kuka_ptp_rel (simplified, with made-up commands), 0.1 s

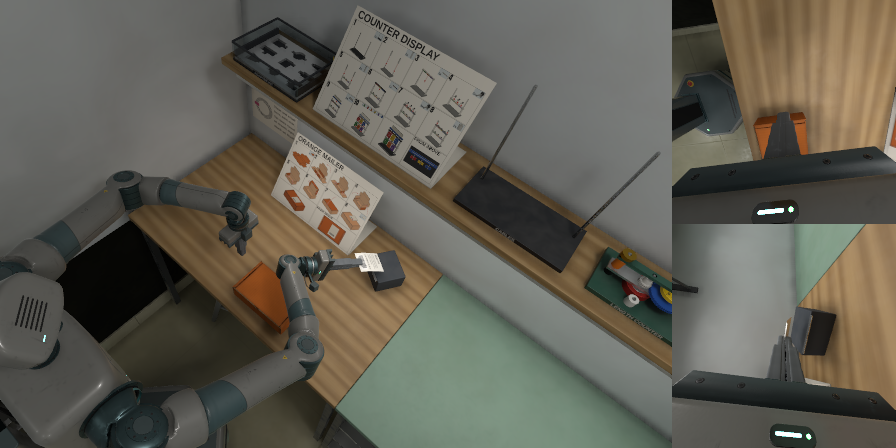R joints 66 17 -91 69 -6 -85 15, 877 -230 971, 80 -54 -24, -20 13 -97, 0. L joints 74 24 -77 91 75 -97 -24, 636 95 968, 0 0 -100, 100 2 0, 0. Torso joints 792. Base. Camera 143 -548 2308, 49 29 -82, 64 -76 11

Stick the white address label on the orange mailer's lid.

R: PTP_REL {A1 -0.19, A2 1.19, A3 -0.33, A4 3.61, A5 -0.55, A6 -1.26, A7 0.03}
R: GRIP(0.0)
